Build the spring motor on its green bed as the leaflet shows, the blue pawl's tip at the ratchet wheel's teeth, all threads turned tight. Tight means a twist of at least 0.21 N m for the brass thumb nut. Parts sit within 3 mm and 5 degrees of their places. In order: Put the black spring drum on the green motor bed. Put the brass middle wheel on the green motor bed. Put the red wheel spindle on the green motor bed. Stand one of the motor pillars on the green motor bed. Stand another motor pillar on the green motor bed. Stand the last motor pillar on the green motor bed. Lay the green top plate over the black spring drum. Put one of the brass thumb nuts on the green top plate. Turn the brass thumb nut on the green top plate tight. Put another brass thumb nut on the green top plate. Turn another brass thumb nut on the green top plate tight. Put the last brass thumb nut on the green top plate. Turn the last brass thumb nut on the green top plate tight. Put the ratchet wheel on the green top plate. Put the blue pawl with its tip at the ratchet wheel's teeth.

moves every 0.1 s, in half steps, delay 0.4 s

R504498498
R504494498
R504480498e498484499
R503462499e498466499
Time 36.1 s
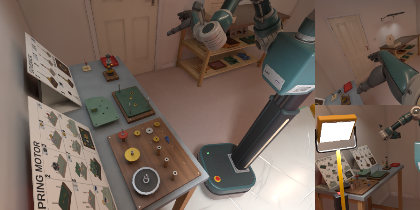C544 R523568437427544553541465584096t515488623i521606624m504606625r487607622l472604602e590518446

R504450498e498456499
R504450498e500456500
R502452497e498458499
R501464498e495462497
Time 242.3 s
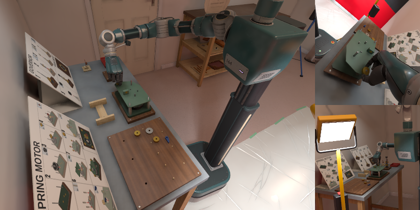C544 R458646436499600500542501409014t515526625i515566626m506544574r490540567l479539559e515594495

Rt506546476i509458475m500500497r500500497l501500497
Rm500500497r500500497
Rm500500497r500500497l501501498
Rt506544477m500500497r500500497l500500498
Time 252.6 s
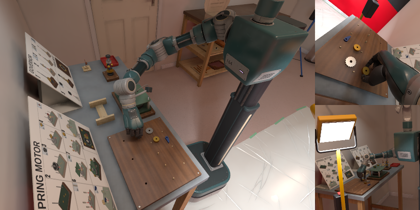C544 R488666367500600500541500409016t515525625i515568626m506543574r490540566l478539559e509610462

Rt501515496i502488496
Ri502487496m500500497r500500497
Rm500500497r500500497l501500498
Rt501513497m500500497l500500498
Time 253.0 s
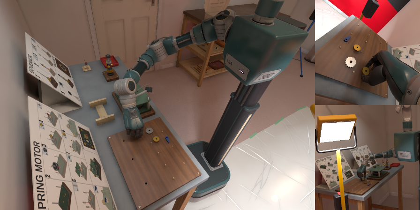C544 R488665367500600500541500409014t515525624i515565626m506543574r490540566l478539559e509610462

Rm500500497r500500497l500500498
R501496499m500500497r500500497l500500498
R501486499
R501472501500498500500m500500497r500501498l500501498
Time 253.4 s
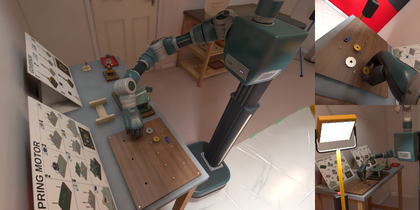C544 R488665367500600500541500409012t515527624i515565625m507543570r490540562l479539556e509610462

R499452510500494500500
R496432521500490500500
R490412530500484500500m500501498r499501499l500501499
R487406538500480500500e482454518
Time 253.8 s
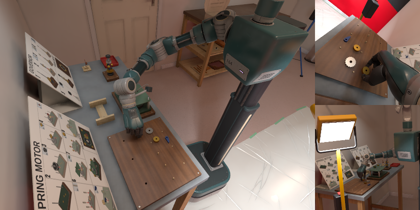C544 R488664367500600500541500409012t515527624i515565625m507543566r491540559l479539553e509610462

R486416542500480500500e484456518
R484436547501480499500m500501499r500501499l500501499
R484464549501480499500
R483488551501480499500
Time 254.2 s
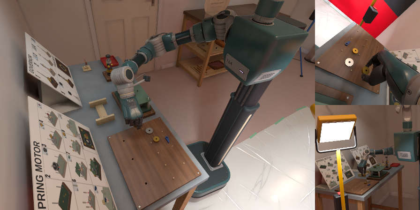C544 R487651371500600500547500412012t515527624i515565625m507544564r490541557l479541552e506605465

R481496552500474500500
R481498552500468500500
R486500545501470501500
R490502535501474501500
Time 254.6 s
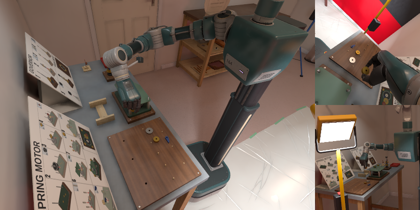C544 R483638381500600500560500420013t515527624i515565625m507545562r490542556l478542551e504597469

R494506523501482499500
R499510513501490499500
R501508504501494501500
R501504501
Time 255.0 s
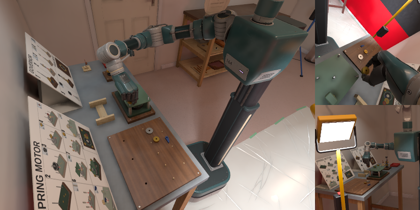C544 R479637392500600499575500434013t515527624i515565625m507545562r490542556l478542551e504596471

hold
R503500500
hold
hold
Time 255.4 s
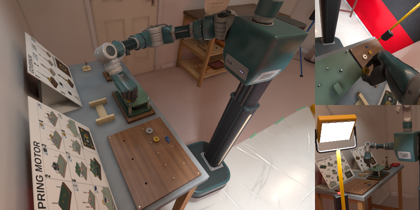C544 R477639396500600500581500441013t515527624i515565625m507545562r490542556l478542551e504596471

R504502499
R504506499
R501508499
R501508499
R503510500
R504510499
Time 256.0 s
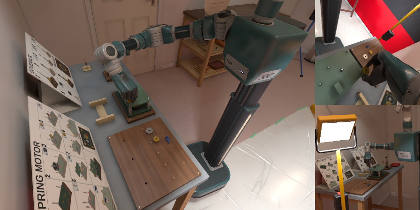C544 R477640396499600500581500441013t515527624i515565625m507545562r490542556l478542551e504596471

R503510500
R501510499
R501510499
R504510499
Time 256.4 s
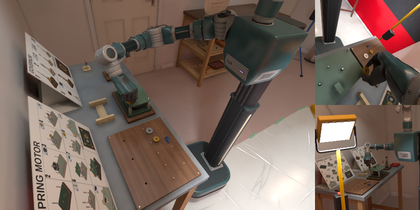C544 R477642396500600500581500441013t515527624i515565625m507545562r490542556l478542551e505597471

R504510499
R504510499
R503498500
hold
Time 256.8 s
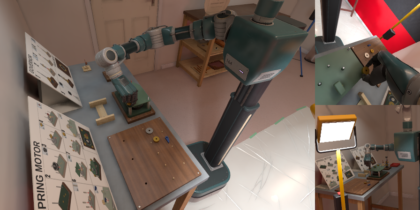C544 R477644396500600500581500441013t515527624i515565625m507545562r490542556l478542551e505598470

hold
hold
hold
hold
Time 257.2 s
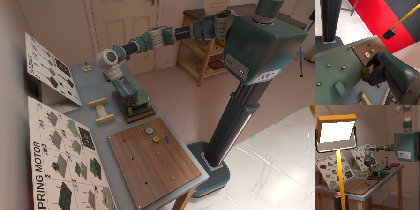C544 R477645396499600500581500441013t515527624i515564625m507545562r490542556l478542551e505599470

R503500497500538500500
R501500499500578500500
R503498500500594500500
R503500500499596501500
R500500500499596501500e534492571
R501500501499596501500
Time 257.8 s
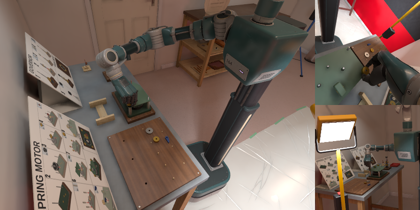C544 R477645396500600500575500434013t515527624i515564625m507545562r490542556l478542551e506599473

R503500500499594501500
R503500500499592501500e525518526
R503500500500594500500
R503500500500596500500
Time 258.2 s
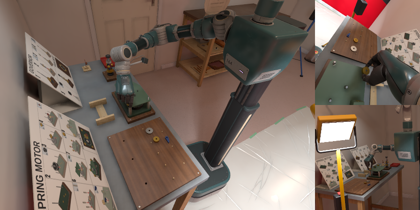C544 R477645396500600501515501401013t514527624i515565625m507545562r490542556l478542551e513600488

R503500500499596501500
R503500500500592503500
R503498500501562501500
R503498500501526501500
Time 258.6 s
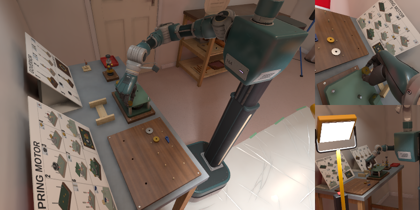C544 R477645396500600500450500413012t514528624i515565625m507545562r490542556l478542551e518602494

hold
hold
Rt501513497
Rt500502499i500499499m500500502r500500501l500500501
